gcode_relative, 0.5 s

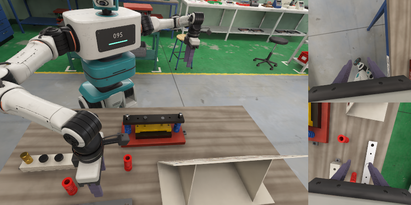R 550 -346 108, -1 0 -100, 82 -57 -1, 70. L 270 420 177, 0 0 -100, 81 -59 0, 60. Base. Camera 804 -397 643, -53 54 -66, 67 74 7

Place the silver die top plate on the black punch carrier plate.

T1 G91 G1 X22.3 Y-55.9 Z-50.1
